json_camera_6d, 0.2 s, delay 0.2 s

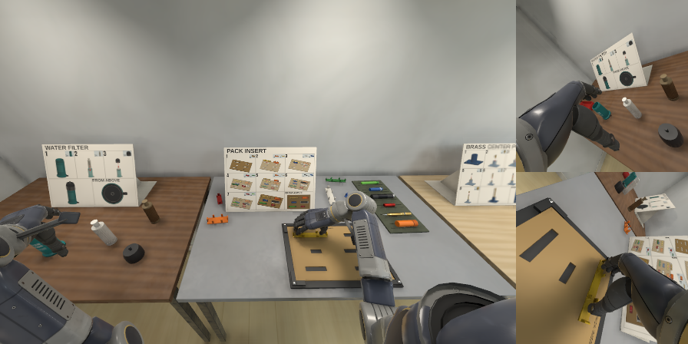R 212 243 694, 1 65 76, -100 -3 3, 81, tips 14 3 125, 20 98 126, 4 99 126, -13 104 122, -28 102 104. L -514 154 442, -25 57 78, 60 72 -34, 96, tips 15 12 123, 21 -106 124, 4 -106 125, -13 -107 122, -28 -104 102. Base. Head -13 37. Camera 643, 0 -80 -60
{"right": {"position": [0.212, 0.243, 0.694], "rotation": [-0.041, 0.761, -0.647, -0.999, -0.026, 0.032], "gripper": 0.081, "thumb": [0.014, 0.003, 0.125], "index": [0.020, 0.098, 0.126], "middle": [0.004, 0.099, 0.126], "ring": [-0.013, 0.104, 0.122], "little": [-0.028, 0.102, 0.104]}, "left": {"position": [-0.514, 0.154, 0.442], "rotation": [0.759, -0.388, 0.522, 0.603, 0.722, -0.339], "gripper": 0.096, "thumb": [0.015, 0.012, 0.123], "index": [0.021, -0.106, 0.124], "middle": [0.004, -0.106, 0.125], "ring": [-0.013, -0.107, 0.122], "little": [-0.028, -0.104, 0.102]}, "base": [0.000, 0.000, 0.000], "head": [-0.220, 0.643]}

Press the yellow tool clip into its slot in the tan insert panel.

{"right": {"position": [0.211, 0.242, 0.694], "rotation": [-0.041, 0.760, -0.648, -0.999, -0.029, 0.029], "gripper": 0.060, "thumb": [0.015, 0.016, 0.127], "index": [0.020, 0.089, 0.128], "middle": [0.004, 0.094, 0.126], "ring": [-0.013, 0.102, 0.122], "little": [-0.028, 0.101, 0.104]}, "left": {"position": [-0.514, 0.154, 0.442], "rotation": [0.759, -0.388, 0.522, 0.602, 0.723, -0.339], "gripper": 0.096, "thumb": [0.015, 0.012, 0.123], "index": [0.021, -0.106, 0.124], "middle": [0.004, -0.106, 0.125], "ring": [-0.013, -0.107, 0.122], "little": [-0.028, -0.104, 0.102]}, "base": [0.000, 0.000, 0.000], "head": [-0.220, 0.643]}
